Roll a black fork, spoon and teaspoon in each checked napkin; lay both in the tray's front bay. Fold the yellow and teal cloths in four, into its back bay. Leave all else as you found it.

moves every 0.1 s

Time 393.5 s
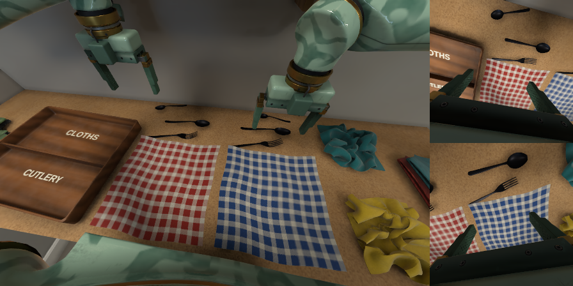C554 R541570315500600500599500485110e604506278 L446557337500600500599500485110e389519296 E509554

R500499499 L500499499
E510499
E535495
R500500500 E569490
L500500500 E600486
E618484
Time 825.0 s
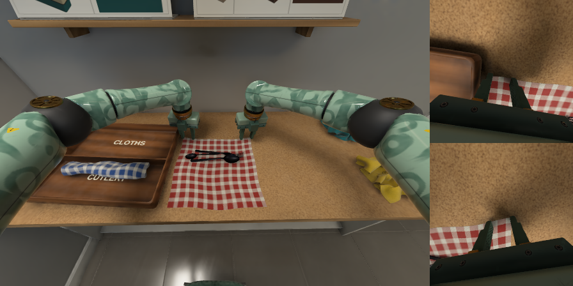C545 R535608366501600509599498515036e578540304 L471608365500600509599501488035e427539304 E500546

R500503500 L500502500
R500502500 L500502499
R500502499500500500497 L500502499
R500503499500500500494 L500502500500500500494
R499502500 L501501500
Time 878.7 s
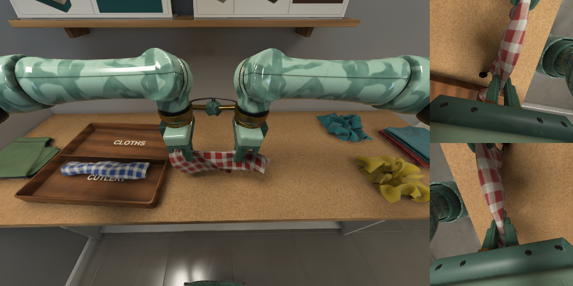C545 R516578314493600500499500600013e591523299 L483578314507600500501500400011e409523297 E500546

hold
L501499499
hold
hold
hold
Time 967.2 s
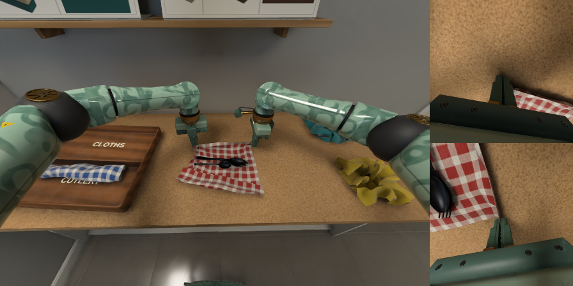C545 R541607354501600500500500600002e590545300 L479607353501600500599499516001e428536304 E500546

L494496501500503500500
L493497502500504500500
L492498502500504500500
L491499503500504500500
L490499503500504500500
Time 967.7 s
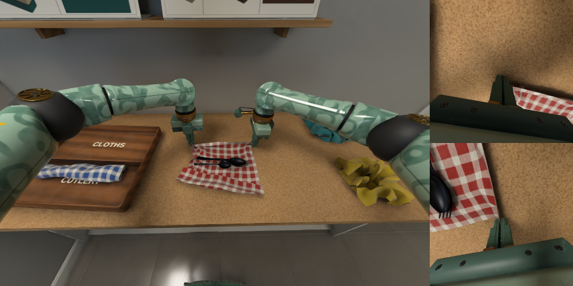C545 R541607354501600500500500600002e589545300 L476606355501600500600499510001e426536304 E500546

L489499503500504500500
L491500502500503500500
L495500501
L498499501
L499499500
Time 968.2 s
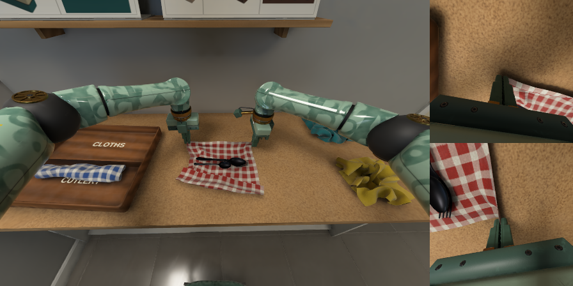C545 R541607354501600500500500600002e589545300 L471606356501600499600499505001e424536303 E500546

hold
hold
hold
R500495499501499500500 L499496499501501501500
R499491498502499500500 L499492498503502501500
R499488496503500500500 L498490497503502501500
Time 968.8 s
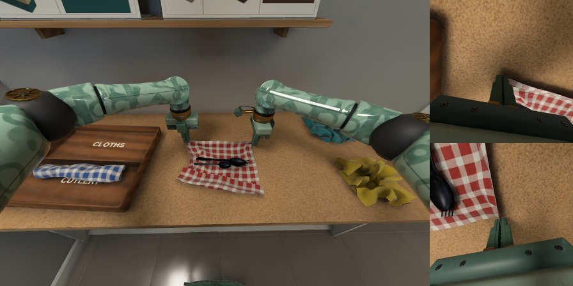C545 R541605354500600502499498600002e590545300 L471605356500600501600500504001e423535303 E500546

R499488495503500500500 L498490496503502500500
R500488495503500500500 L499490495504502500500
R500488495504500500500 L499490494504502500500
R500488493504500500500 L500489492504501500500
R501488491504500500500 L500488491504500500500
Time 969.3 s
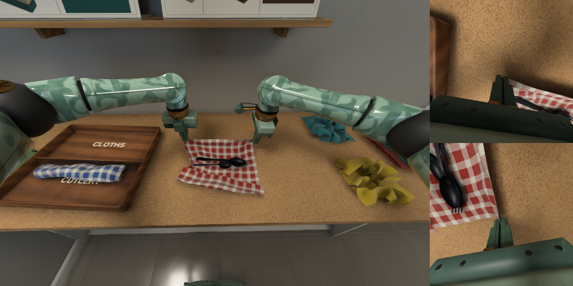C545 R541599351500600508499492600002e595541298 L471599353500600508600500501001e417531301 E500546

R500489489504500500500 L500489489504500500500
R500490488505500500500 L499490488504500501500
R500491487505499500500 L500491487505500501500
R501492486505500500500 L500492487505500500500
R501493486504500500500 L500493486505500500500
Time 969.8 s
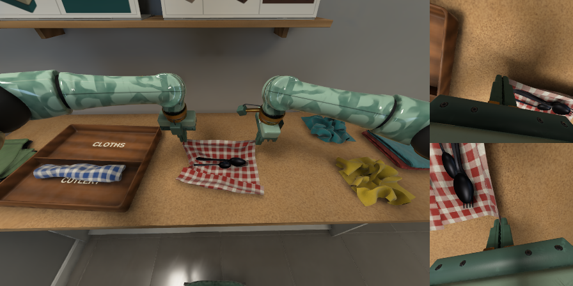C545 R541595345500599517499483599002e601539295 L471594347499599517600501501001e412527299 E500546

R500494486504500500500 L499495485504500500500
R500495486505500500500 L500495485504500500500
R500496486505500500500 L500496485504500500500
R500498486504500500500 L500498486505500500500
R500499487504500500500 L500499486505500500500
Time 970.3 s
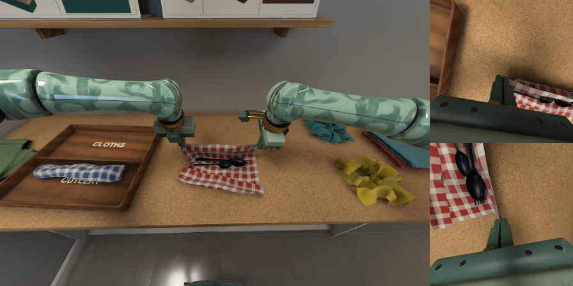C545 R541593337500597526499474597002e606538292 L471592339500596526600500501001e407524296 E500546

R500501488505500500500 L500501487504500500500
R500502488505500500500 L500503488504500500500
R500504488504500500500 L500504489504500500500
R500505489504500500500 L499505489504500500500
R500506490503500500500 L499506490504500500500
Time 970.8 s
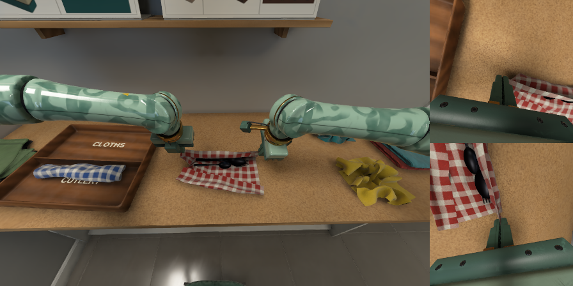C545 R541594332500594534499466594002e609539289 L471594334500594534600500501001e404524295 E500546

R500506491503500500500 L500506491503500500500
hold
R500501498 L500501498501500501500
hold
hold
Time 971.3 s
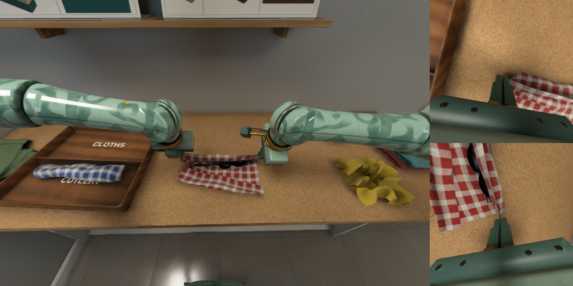C545 R541596330500593536499464593002e610540289 L471596332499593536600501501001e404524295 E500546

hold
hold
hold
L499500500
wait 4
R501501497502500500500 L500501497501500500500
R501503494503500500500 L500503495502500500500
R501504492503500500500 L500504494503500500500
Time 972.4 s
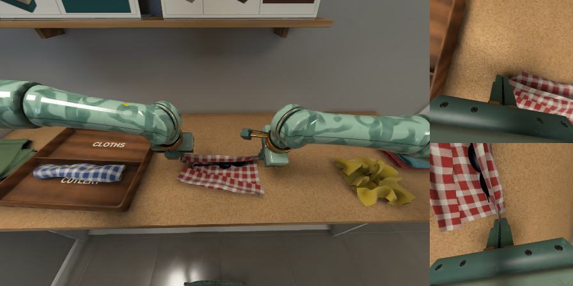C545 R541597329500593538499462593002e611541288 L471597331499593537600500501001e403525295 E500546

R500505492503500500500 L499505494503500500500
R500506493503500500500 L499505493503500500500
R501506493503500500500 L500506493503500500500
R501506493504501500500 L500506494504500500500
R501507492504501500500 L500507495504500500500
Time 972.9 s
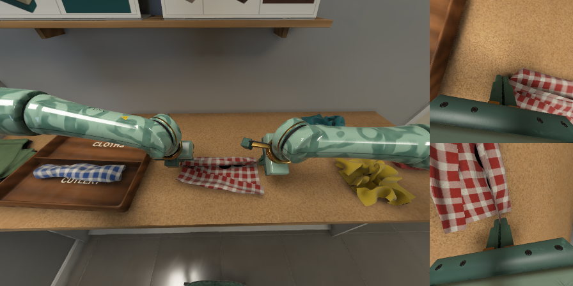C545 R541600326500590543499457590002e612543287 L471600328500590543600500501001e403527295 E500546

R500508493504500500500 L499508495503500500500
R500507494503500500500 L499508496503500500500
R500507495503500500500 L499507496503500500500e502503501
R500507495503500500500 L500507496503500500500
R501507496503500500500 L500507497503500501500
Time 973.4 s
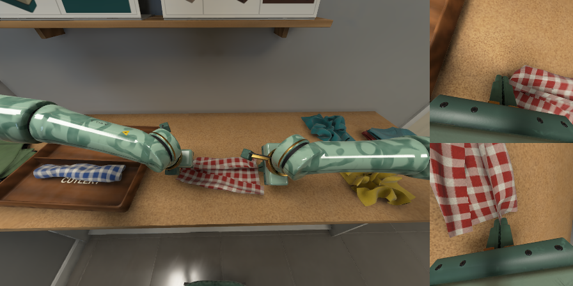C545 R541604323499588548499452588002e613547286 L471604326500588548600499501001e403529295 E500546

R501506496503500500500 L500506498503500501500
R500504497 L499504499
L499501499
hold
hold
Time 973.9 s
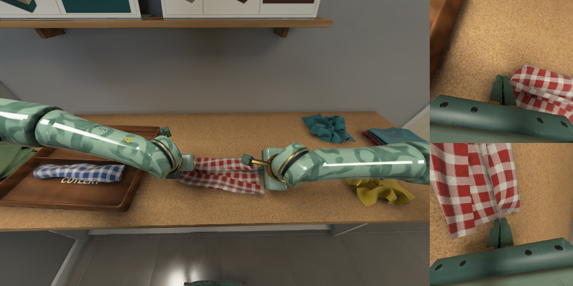C545 R541606322499586550499450586002e613548285 L471606326500587550600500501001e404531296 E500546

R501502499 L501502498
R501503499500500499500 L502504497
R501503499 L501504498
hold
hold
hold
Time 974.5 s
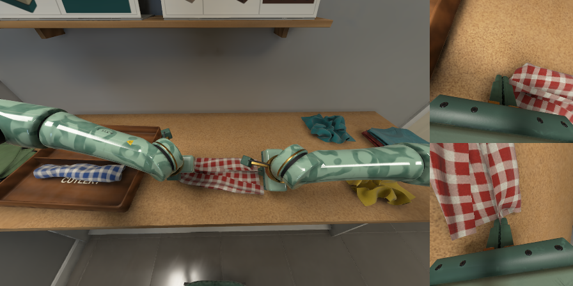C545 R541607322500586550499450586002e613549285 L471607325499587550600500501001e405532296 E500546

R500499500500500500512 L500500500500500500514
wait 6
R500500499
hold
hold
hold
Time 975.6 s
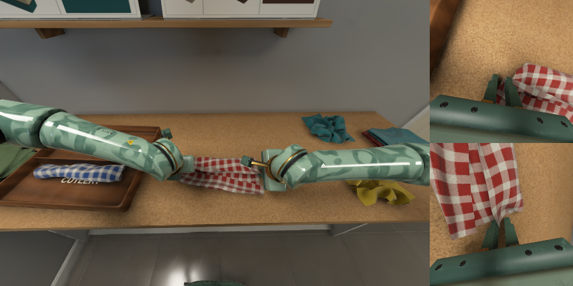C545 R541607322500586550499450586014e613549285 L471607325499587550600500501015e405532296 E500546

R500500493495500500500 L498498494498500500503
R499500487491501501503 L497496490497500500507
R499498486490503502500 L496494489495500500500
R500495489490505502505 L496492490494500500505
R501491491489507503500 L497489491492500500500
